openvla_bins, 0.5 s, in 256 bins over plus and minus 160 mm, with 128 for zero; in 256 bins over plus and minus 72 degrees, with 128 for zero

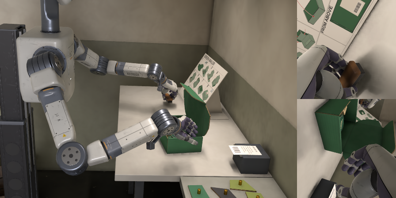R 172 157 1364, 77 53 36, -19 -35 92, 29, tips 15 25 124, 21 69 125, 4 69 125, -12 70 121, -28 72 109. L 116 -6 2040, -11 66 74, -99 1 -16, 26, tips 16 -25 124, 21 -65 126, 4 -66 126, -13 -65 122, -28 -62 110. Base. Camera 745, 5 -94 -35

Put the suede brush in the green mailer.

128 128 128 128 128 128 77 128 128 128 128 128 128 128 128 128 128 128 128 128 128 128 122 131 33 127 141 133 29 128 128 128 128 128 128 128 128 128 128 128 128 128 129 128 128 128 128
